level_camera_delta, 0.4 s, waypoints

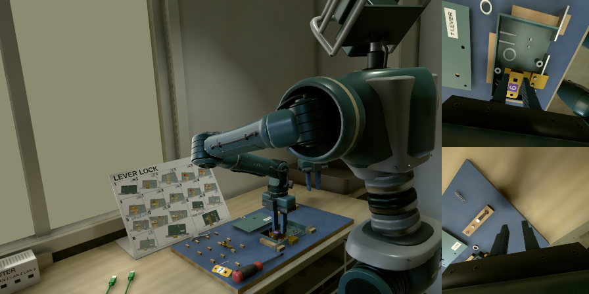R 350 439 1276, 1 100 0, 99 -1 17, 26. L 167 495 1038, 0 100 0, 62 0 -78, 26. Base. Camera 550, -1 19 98, 100 7 0

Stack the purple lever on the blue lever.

R500500500 L500508500500500500492 B500500500
